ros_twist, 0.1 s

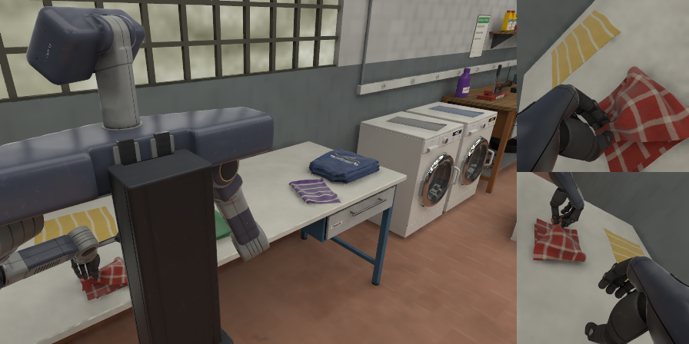R 450 -248 933, 10 14 -98, 58 80 17, 51, tips 15 14 124, 21 80 125, 4 80 125, -12 81 122, -27 82 109. L 456 26 850, 2 0 -100, -99 14 -2, 1, tips 16 -42 123, 21 -57 125, 4 -58 125, -12 -53 121, -28 -54 109. Base. Camera -585 196 1611, 71 -58 -40, -63 -77 0

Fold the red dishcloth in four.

right_twist: {linear: {x: 0.000, y: 0.000, z: 0.000}, angular: {x: 0.00, y: 0.00, z: 0.00}}
right_gripper: {position: 0.051}
right_thumb: {thumb_x: 0.000, thumb_y: 0.000, thumb_z: 0.000}
right_index: {index_x: 0.000, index_y: 0.000, index_z: 0.000}
right_middle: {middle_x: 0.000, middle_y: 0.000, middle_z: 0.000}
right_ring: {ring_x: 0.000, ring_y: 0.000, ring_z: 0.000}
right_little: {little_x: 0.000, little_y: 0.000, little_z: 0.000}
left_twist: {linear: {x: 0.001, y: -0.012, z: -0.021}, angular: {x: 0.00, y: 0.00, z: 0.00}}
left_gripper: {position: 0.000}
left_thumb: {thumb_x: 0.000, thumb_y: 0.000, thumb_z: 0.000}
left_index: {index_x: 0.000, index_y: 0.000, index_z: 0.000}
left_middle: {middle_x: 0.000, middle_y: 0.000, middle_z: 0.000}
left_ring: {ring_x: 0.000, ring_y: 0.000, ring_z: 0.000}
left_little: {little_x: 0.000, little_y: 0.000, little_z: 0.000}
cmd_vel: {linear: {x: 0.000, y: 0.000}, angular: {z: 0.00}}
